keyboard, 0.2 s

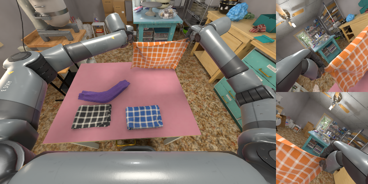R 342 313 666, -7 92 39, -2 -39 92, 0, tips 16 47 120, 24 56 124, 6 56 124, -13 50 121. L -45 313 649, 12 94 31, -21 33 -92, 0, tips 16 -50 120, 24 -58 125, 6 -51 123, -13 -50 121. Base. Head 0 54. Camera 695, 0 81 58, 100 0 0

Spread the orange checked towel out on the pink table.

R> f14 s16 k1 L> f14 s16 k1 j1
